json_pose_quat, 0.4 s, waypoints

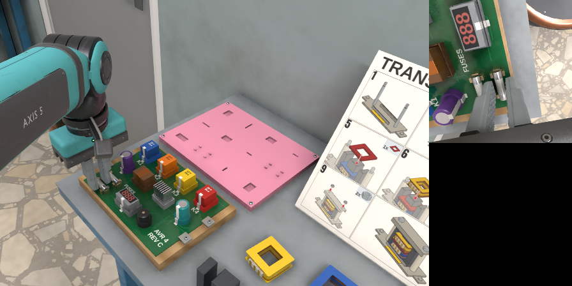R 345 240 43, 0 0 -100, -100 4 0, 14. Camera 116 -242 541, 57 52 -63, 70 -71 4
{"arm": {"position": [0.345, 0.240, 0.043], "rotation": [0.003, -0.693, 0.721, 0.000], "gripper": 0.014}}

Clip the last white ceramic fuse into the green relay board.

{"arm": {"position": [0.345, 0.240, 0.083]}}
